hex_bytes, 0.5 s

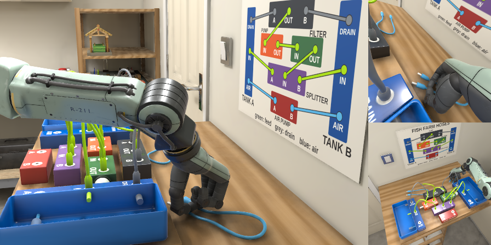R 10 367 704, -17 99 4, 75 10 65, 0, tips 22 47 130, 25 63 132, 8 52 86, -14 48 76. Base. Camera 371, 0 25 97, 100 0 0

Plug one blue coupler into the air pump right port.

8237E6703800800800FFF8008008008008008008027FD7A780080E7BA800800800
